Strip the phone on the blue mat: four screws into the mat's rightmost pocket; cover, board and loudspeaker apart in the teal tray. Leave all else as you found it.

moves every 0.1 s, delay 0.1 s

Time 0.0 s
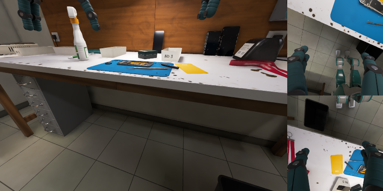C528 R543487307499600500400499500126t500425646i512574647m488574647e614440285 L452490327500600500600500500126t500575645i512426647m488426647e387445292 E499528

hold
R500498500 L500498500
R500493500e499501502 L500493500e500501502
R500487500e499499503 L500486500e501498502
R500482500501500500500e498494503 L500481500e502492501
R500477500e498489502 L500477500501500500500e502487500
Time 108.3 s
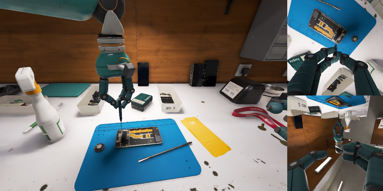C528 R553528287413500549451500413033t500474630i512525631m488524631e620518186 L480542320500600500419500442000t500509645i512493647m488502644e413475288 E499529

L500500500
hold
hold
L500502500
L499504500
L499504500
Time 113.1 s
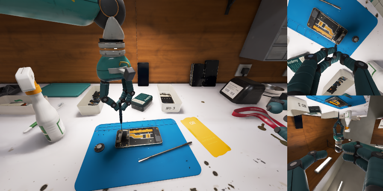C528 R553528287413500549451500413033t500474630i512525631m488524631e620518186 L480545321500600500419500442000t500509645i512493647m488502644e413476288 E499529

hold
L500498500
hold
hold
L500501500
L500502500
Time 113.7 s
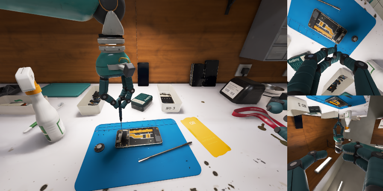C528 R553528287413500549451500413033t500474630i512525631m488524631e620518186 L480542321500600500419500442000t500509645i512493647m488502644e413475288 E499529

L499503500
L499503500
L500503500
L500503500
L500503499
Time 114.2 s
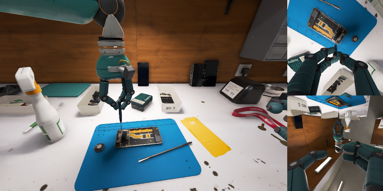C528 R553528287413500549451500413033t500474630i512525631m488524631e620518186 L480544321500600500419500442000t500509645i512493647m488502644e413476288 E499529

hold
L500500500
hold
hold
hold
hold
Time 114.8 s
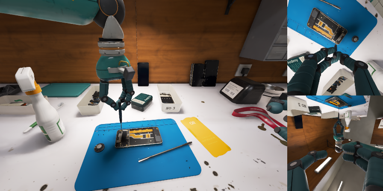C528 R553528287413500549451500413033t500474630i512525631m488524631e620518186 L480544320500600500419500442000t500509645i512493647m488502644e413476288 E499529

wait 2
L500499500
L500498500
L500499500
L500501500
L500503500
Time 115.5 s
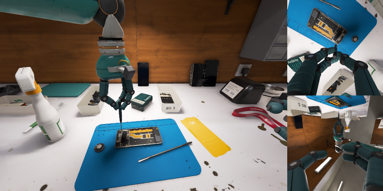C528 R553528287413500549451500413033t500474630i512525631m488524631e620518186 L480544320500600500419500442000t500509645i512493647m488502644e413476288 E499529

hold
L500500500
hold
hold
hold
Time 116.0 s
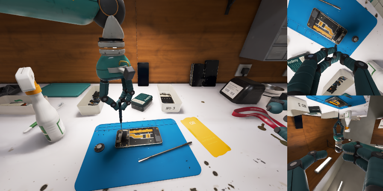C528 R553528287413500549451500413033t500474630i512525631m488524631e620518186 L480544320500600500419500442000t500509645i512493647m488502644e413476288 E499529

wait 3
L500499500
hold
hold
L500501500
hold
L500502500
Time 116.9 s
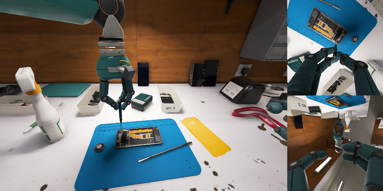C528 R553528287413500549451500413033t500474630i512525631m488524631e620518186 L480544320500600500419500442000t500509645i512493647m488502644e413476288 E499529

L500503500
L500500500
hold
hold
hold
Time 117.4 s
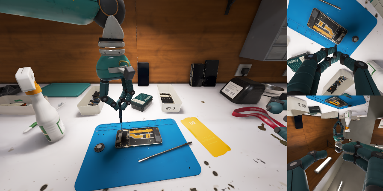C528 R553528287413500549451500413033t500474630i512525631m488524631e620518186 L480544321500600500419500442000t500509645i512493647m488502644e413476288 E499529

hold
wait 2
L500501499501490500500
L499501499501474500500
L497501500500464500500
L497502501500462500500
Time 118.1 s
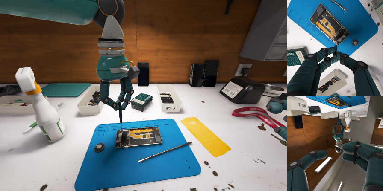C528 R553528287413500549451500413033t500474630i512525631m488524631e620518186 L480544320500600500436500423000t500509645i512493647m488502644e413477288 E499529

L498501500500462500500
L498501498501461500500
L497501498501461500500
L497501499500461500500
L499501499500461500500
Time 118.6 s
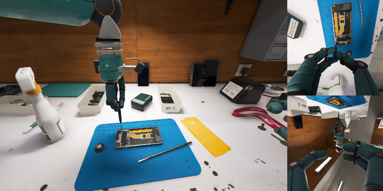C528 R553528287413500549451500413033t500474630i512525631m488524631e620518186 L479544320500600501503501400000t500509645i512493647m488502644e411478287 E499529

L500501498500461500500
L500501498500462501500
L500501498500462501500
L500501497501461500500
L500501497501461500500
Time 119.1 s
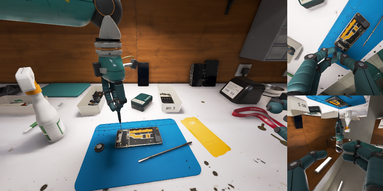C528 R553528287413500549451500413033t500474630i512525631m488524631e620518186 L478544319499600500568501427000t500509645i512493647m488502644e411480287 E499529

L500501498500461500500
L501501498500461500500
L500501499500461500500t500488495i500517492
L501501499500462500500
L501501499500462500500
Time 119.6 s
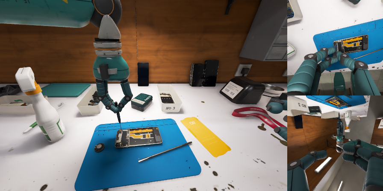C528 R553528287413500549451500413033t500474630i512525631m488524631e620518186 L479544318499600500600501491000t500509645i512493647m488502644e411482286 E499529

L501502498501461500500
L502502498501461501500
L503501499500461501500
L502501500500471500500
L501501500500487500500
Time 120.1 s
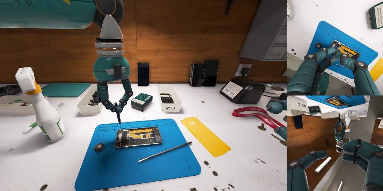C528 R553528287413500549451500413033t500474630i512525631m488524631e620518186 L480544317499600499581501558000t500509645i512493647m488502644e412485286 E499529

hold
hold
hold
L500501500500496500500
L500501500500488500500
L501501500500484500500
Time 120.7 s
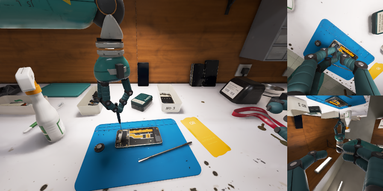C528 R553528287413500549451500413033t500474630i512525631m488524631e620518186 L480544317499600500576501565000t500509645i512493647m488502644e412485286 E499529

L501501500500482500500
L501501500500482500500
L501501501500482500500
L501501501500482500500
L501501500500482500500
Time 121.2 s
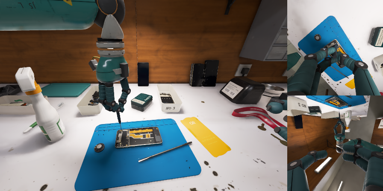C528 R553528287413500549451500413033t500474630i512525631m488524631e620518186 L480544317499600499550501586000t500509645i512493647m488502644e413487286 E499529

L501501499501482500500
L501501500501482500500
L501501501500482500500
L501501501500482500500
L501501501500482500500
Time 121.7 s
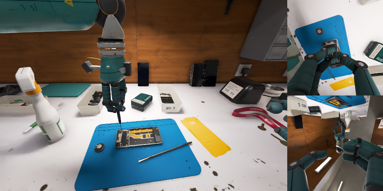C528 R553528287413500549451500413033t500474630i512525631m488524631e620518186 L481544317499600500518500598000t500509645i512493647m488502644e413488286 E499529

L501501500500482500500
L501501501500482500500
L501501501500482500500
L500501501500482500500
L500501500501482500500
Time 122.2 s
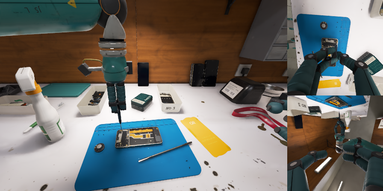C528 R553528287413500549451500413033t500474630i512525631m488524631e620518186 L481544318499600499484500599000t500509645i512493647m488502644e414490285 E499529

L501501500501482500500
L501501501500482500500
L501501501500482500500
L501501501500482500500
L500501501500482500500
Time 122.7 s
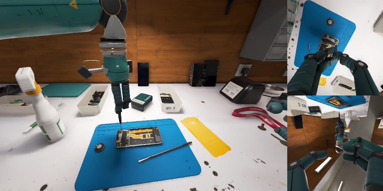C528 R553528287413500549451500413033t500474630i512525631m488524631e620518186 L482544318499600500451500587000t500509645i512493647m488502644e415491285 E499529

L500501502500482500500
L500501502500482500500
L500501501500482500500
L500501500501482500500
L500501501501482500500
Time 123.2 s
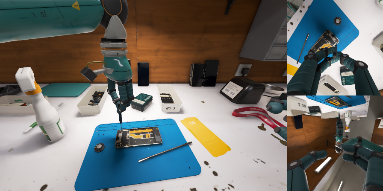C528 R553528287413500549451500413033t500474630i512525631m488524631e620518186 L482544319499600500425500566000t500509645i512493647m488502644e415493285 E499529

L500501501500482500500
L500501501500482500500
L500501501500482500500
L499501502500482500500
L499501502500482500500
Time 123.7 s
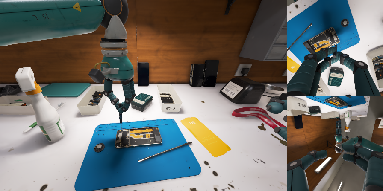C528 R553528287413500549451500413033t500474630i512525631m488524631e620518186 L482544319499600500407499537000t500509645i512493647m488502644e416494284 E499529

L500501500501482500500
L500501500501482500500
L499500501500482500500
L499501501500482500500
L500501501500482501500
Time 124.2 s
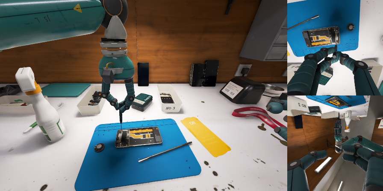C528 R553528287413500549451500413033t500474630i512525631m488524631e620518186 L481544320499600500400499503000t500509645i512493647m488502644e417496284 E499529

L500501501500487500500
hold
L500501500500499500500
L500501500
hold
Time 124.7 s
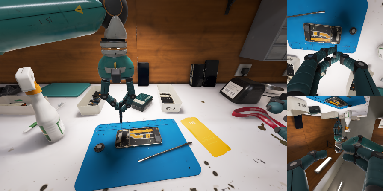C528 R553528287413500549451500413033t500474630i512525631m488524631e620518186 L481544320499600500401499484000t500509645i512493647m488502644e417497284 E499529

L500498500
L500493500
L500492501
hold
hold
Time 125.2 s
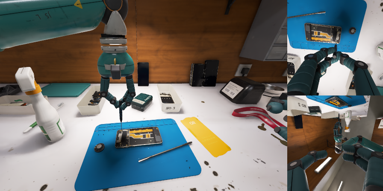C528 R553527287413500549451500413033t500474630i512525631m488524631e620518186 L481542320499600500401499484000t500509645i512493647m488502644e417496284 E499529

L500500499500504500500
L501500498500523500500
L502500497500544500500
L502500497500553500500
L501500496500555500500
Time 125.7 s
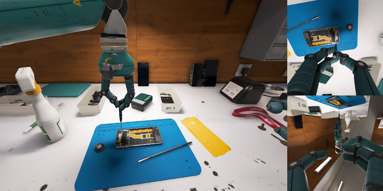C528 R553528287413500549451500413033t500474630i512525631m488524631e620518186 L482542319499600500402499518000t500509645i512493647m488502644e416494285 E499529

L500500497499556500500
L499499497499556500500
L497500497500555499500
L498500497499555500500
L498500498499555500500
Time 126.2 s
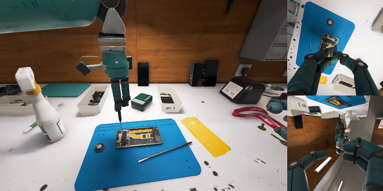C528 R553528287413500549451500413033t500474630i512525631m488524631e620518186 L481542317500600501465499594000t500509645i512493647m488502644e413489285 E499529

L497500498499556500500
L497500498500556500500
L496500499500556500500
L496500501499555500500
L496500501499555500500
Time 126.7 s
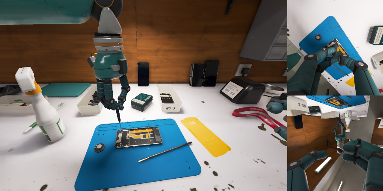C528 R553528287413500549451500413033t500474630i512525631m488524631e620518186 L480542317500600501563499577000t500509645i512493647m488502644e411484286 E499529

L497500501500556500500
L497500502500556500500
L497500503500555500500
L498499504499555500500
L499500504499556500500
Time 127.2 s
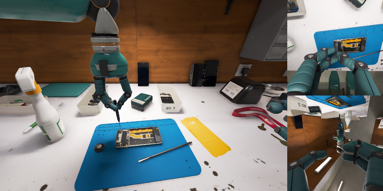C528 R553528287413500549451500413033t500474630i512525631m488524631e620518186 L478542318500600500599500485000t500509645i512493647m488502644e410481286 E499529

L500500504500556500500
L500500503500556500500
L501500503500556500500
L502500503500555500500
L502500503500555500500
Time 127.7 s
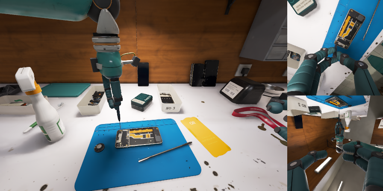C528 R553528287413500549451500413033t500474630i512525631m488524631e620518186 L478542319500600500537500407000t500509645i512493647m488502644e411478287 E499529

L503500502500556500500
L503500501500556500500
L503499501500556500500
L503500500500552500500
L502501500500532500500
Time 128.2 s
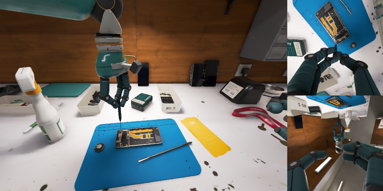C528 R553528287413500549451500413033t500474630i512525631m488524631e620518186 L480542320500600501438500421000t500509645i512493647m488502644e412475288 E499529

L501501501499511500500
L500500500500502500500
hold
hold
hold
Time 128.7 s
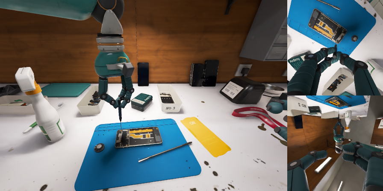C528 R553528287413500549451500413033t500474630i512525631m488524631e620518186 L480542320500600501418500442000t500509645i512493647m488502644e412475288 E499529

hold
L501501500
L501502500
L500503500
L500503500
L500503500
L500503500
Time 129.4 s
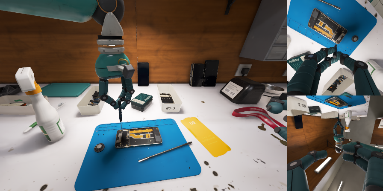C528 R553528287413500549451500413033t500474630i512525631m488524631e620518186 L480543320500600501418500442000t500509645i512493647m488502644e413476288 E499529

L500502500
L500502500
L500502500
L500503500
L500500500
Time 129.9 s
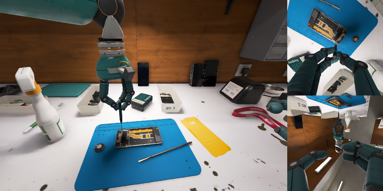C528 R553528287413500549451500413033t500474630i512525631m488524631e620518186 L480544320500600501418500442000t500509645i512493647m488502644e413476288 E499529

hold
hold
hold
hold
hold
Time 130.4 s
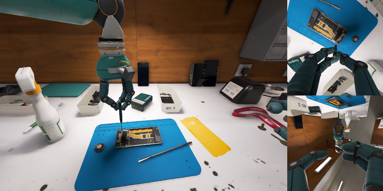C528 R553528287413500549451500413033t500474630i512525631m488524631e620518186 L480544320500600501418500442000t500509645i512493647m488502644e413476288 E499529

hold
L499499500
hold
hold
L501501499
L501502499
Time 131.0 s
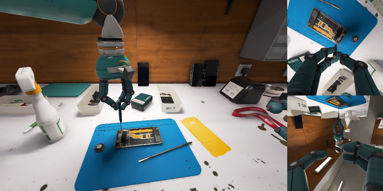C528 R553528287413500549451500413033t500474630i512525631m488524631e620518186 L480544320500600501418500442000t500509645i512493647m488502644e413476288 E499529

L500503500
L500500500
hold
hold
hold
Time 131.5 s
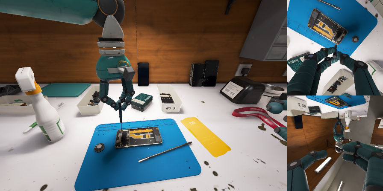C528 R553528287413500549451500413033t500474630i512525631m488524631e620518186 L480544320500600501418500442000t500509645i512493647m488502644e413476288 E499529

hold
hold
L499500500
L499499500
L500498500
